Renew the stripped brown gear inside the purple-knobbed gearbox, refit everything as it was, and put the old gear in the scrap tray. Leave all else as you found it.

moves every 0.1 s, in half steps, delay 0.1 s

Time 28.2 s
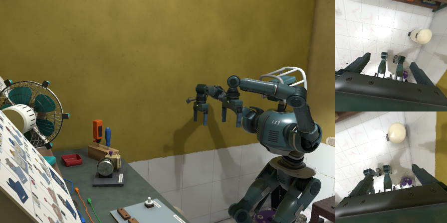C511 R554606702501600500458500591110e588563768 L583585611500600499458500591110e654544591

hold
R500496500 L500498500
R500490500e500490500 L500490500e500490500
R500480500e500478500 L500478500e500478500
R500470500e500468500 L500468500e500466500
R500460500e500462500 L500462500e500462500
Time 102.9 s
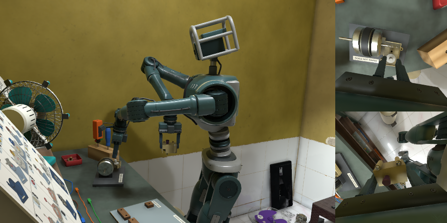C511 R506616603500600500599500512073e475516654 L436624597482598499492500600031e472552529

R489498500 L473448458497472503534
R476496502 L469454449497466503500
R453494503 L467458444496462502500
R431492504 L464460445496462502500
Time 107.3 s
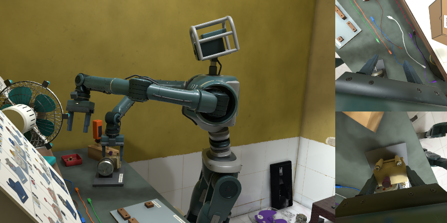C511 R435634598500600500599500512073e469543655 L406583548492595470405502531070e474534524

hold
hold
hold
hold
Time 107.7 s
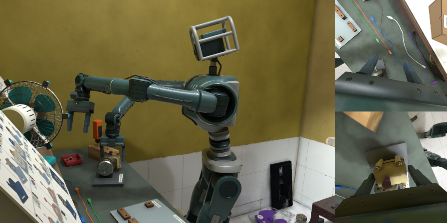C511 R435634599500600500599500512095e469543655 L406583548492595470405502531070e474534524

hold
R499488499 L504500496500496500500
R500474500 L508500491499492499500
R500450500 L517500485497484500500
R501434501499500501460e505452510 L523502478497476503500
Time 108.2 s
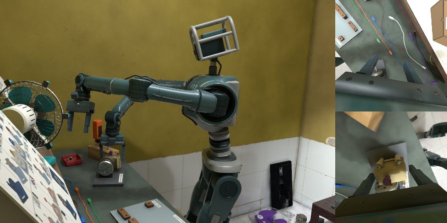C511 R435631598500600500599500512095e469540656 L407583547494595469404503527070e474534523

R503426503497496503460e509444520 L530502471497470503500
R509428508496490504460e511452532 L533502468497468503500
R513438515492482509460 L532502472499472501500
R516446521489474512460 L526502478499476501500
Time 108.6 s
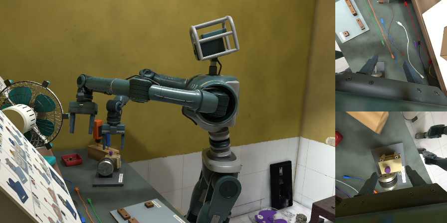C511 R436614600496600496598505519064e472529663 L414583540499594467400500503070e476533515

R518450522486470512460 L517500485497484500500
R519450523486470512460 L511500491499490499500
R521454525486470512460 L506502497
R521456525488472513460 L501502499500498500500
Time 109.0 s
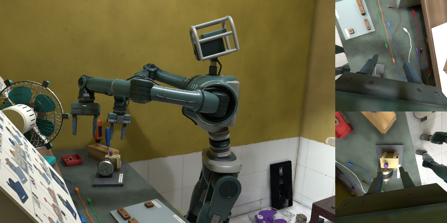C511 R440605604490598486592515536035e477524677 L417583538502594466400500495070e477533512

R518462519489476512500 L500500500
R513468515490480507500
R509478511493486504500
R506486505497490503500
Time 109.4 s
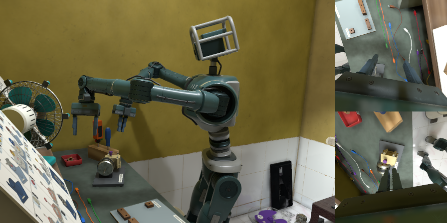C511 R444597608485596476583525550000e482523687 L417583538502594466400500494070e477533512

R503494503
hold
hold
B500500499
B501500493
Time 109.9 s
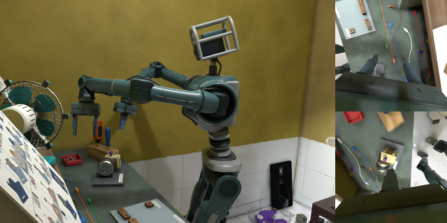C511 R444596609485596475581526552000e483522688 L417583538502594466400500494070e477533513

B502501483
B504503470
B505504457
B506504447
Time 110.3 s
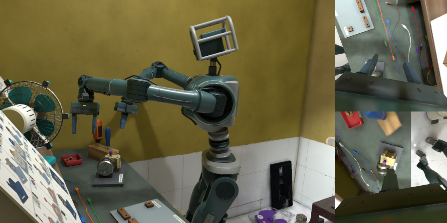C511 R444596617483596476585526545000e489522693 L412583549499594466400500503070e469533519

B507504438
B508504431
B509505425
B509505422
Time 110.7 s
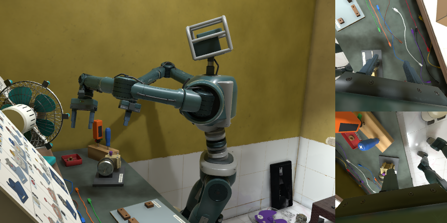C511 R447596635479596479592526530000e507522703 L403583573494594466402500519070e453533537

B509506421
B509505423
B509505426
B508505432
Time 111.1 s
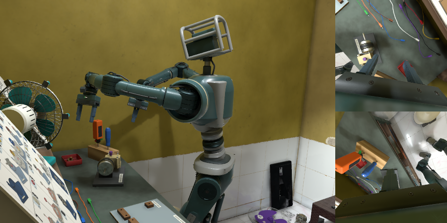C511 R456596658475596485596526508000e530522711 L399583608486594468409500542070e439533561

B507504440
B506503450
B505503461
B503502473
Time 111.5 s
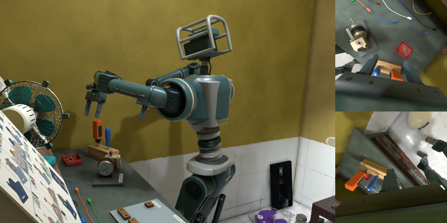C511 R465596673473596489596526492000e545523712 L401583633481594471417500556070e432533578

B502501485
hold
hold
hold
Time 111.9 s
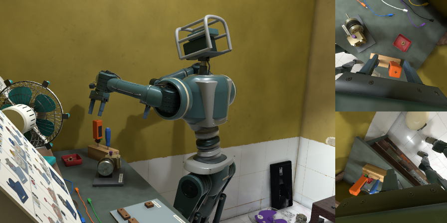C511 R468596677473596490596526488000e548522712 L401583639480594472420500559070e431533581

L503500508 B500500499
L505502518
L510506536
L510510551
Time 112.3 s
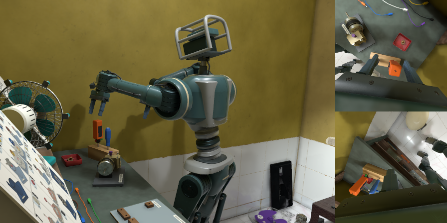C511 R468596677473596490596526488000e548522712 L402584642480594472420500560070e433534586

L513516559
L515524558
L514532549
L510534536501502501500
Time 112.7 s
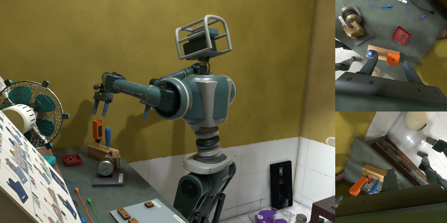C511 R468596677473596490596526488000e548522712 L405588654480594472420501560070e440537599

L505528521
L502518507
hold
L500504500
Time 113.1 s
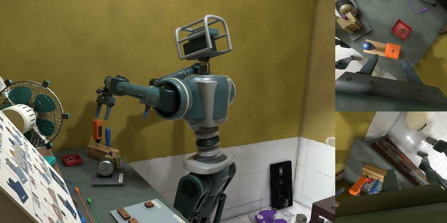C511 R468596677473596490596526488000e548522712 L406593657479594473420500560070e442540601

hold
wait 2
L499506499
L497516494
L493534490499498499500
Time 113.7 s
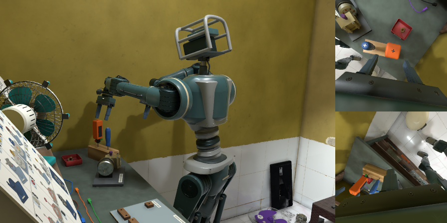C511 R468596677473596490596526488000e548522712 L406594657479594473420500560070e441541601

L490548488497498500500
L488554483
L487552482
L484544479499500499500
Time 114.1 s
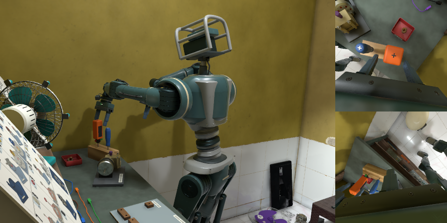C511 R468596677473596490596526488000e548522712 L404605654479594471420501560070e440546599

L484536479
L487524482
L493514488
L497506494
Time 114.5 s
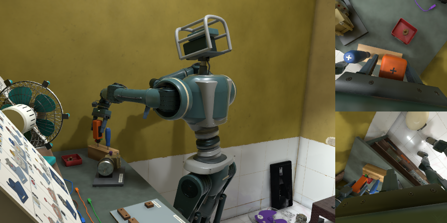C511 R468596677473596490596526488000e548522712 L401611651480594471420501560070e438549597

hold
hold
L501500501500500500460
L501500501500500500460
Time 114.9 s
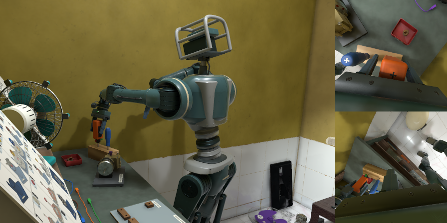C511 R468596677473596490596526488000e548522712 L401611650480594471420501560062e438549597

L500500500500500500460
L500500500500500500460
L500500500500500500460
L500500500500500500460
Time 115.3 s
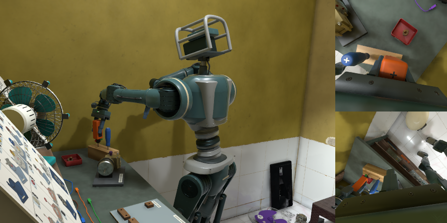C511 R468596677473596490596526488000e548522712 L401611650480593471420501560042e438549597

L500500500500500500490
L500500500500500500490
L500500500500500500490
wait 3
R500500497500498503500 L500488500
R503500494499494504500 L500472500
R507498487499488507500 L500444500
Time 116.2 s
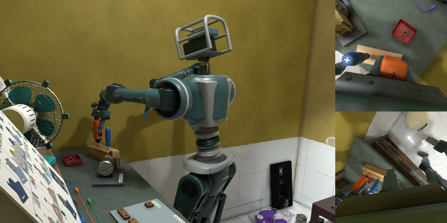C511 R468596676471595489596528490000e549523713 L401609650480593471420501560042e438548596

R511498480498482511500 L500420500
R512498473499476516500 L501408501
R512496470499472518500 L503410503501502501500
R513496468498470520500 L510428501504508501500
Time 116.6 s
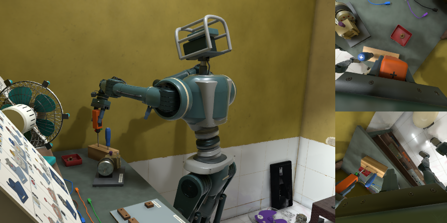C511 R470595671464592483593538505000e553525715 L401592650479594471420501560042e437539595

R514498467496470519500 L517448499507516501500
R514498467496470519500 L527470501510526501500
R514496467498470520500 L534484502513532501500
R514496467498470520500 L537492502514534500500
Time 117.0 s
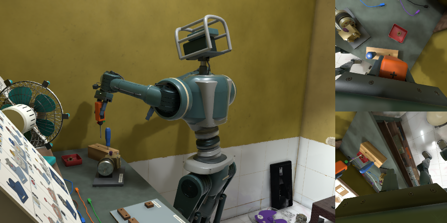C511 R473595664456585472583551524000e559529717 L406585651474595482432495573042e433534586

R514498467499470518500 L538492503516534501500
R516498468498470517500 L538492503516536501500
R516496468496470519500e521514506 L540492502514536500500
R516496468496472519500 L540492502514534500500
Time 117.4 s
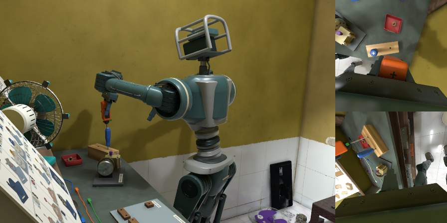C511 R476594657452578460568562540000e564533719 L414583651471596500453486587042e429533576

R516496468499472518500 L540492502516534501500
R513498474499476516500 L541494500516536501500
R511498477498480511500 L542494499516536501500
R507500484499486507500 L541496497516534501500
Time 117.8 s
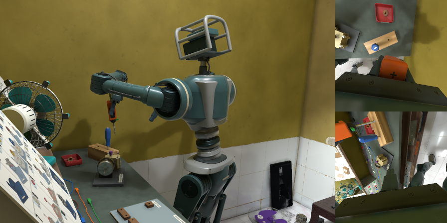C511 R479593651451572451552569550000e566537720 L423582651473594518477475594042e427534567

R505500491500492506500 L539496496514534500500
L541496494514536500500
L541496494516536501500
L541498494516534501500
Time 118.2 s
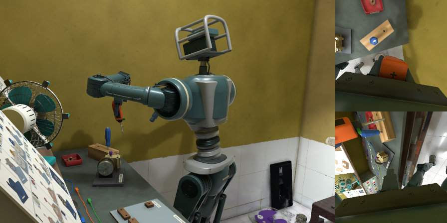C511 R480593650451571449549571551000e567538720 L432582650480591537505463593042e425537558

L541500494514534502500
L541500494514534502500
L542500493516536501500
L542502493516536501500e500514462
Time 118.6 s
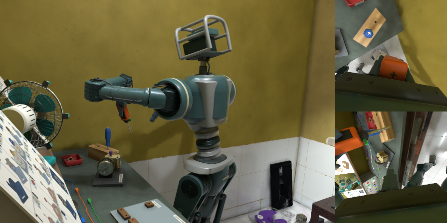C511 R480593650451571449549571551000e567538720 L441582649490586551529454584042e425540550

L542502493516534501500e502512466
L545502493516534501500e503512470
L542500493514534500500
L535500492513530501500
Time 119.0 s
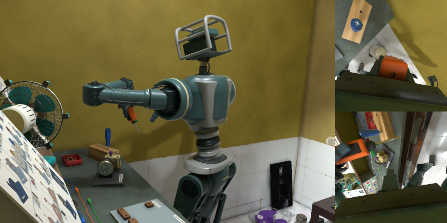C511 R480594650451571449549570551000e567538720 L449583648502580559546446571042e425543543

L530500495510524501500
L523500496507516501500
R500500500 L513498498504510498500
L506498497
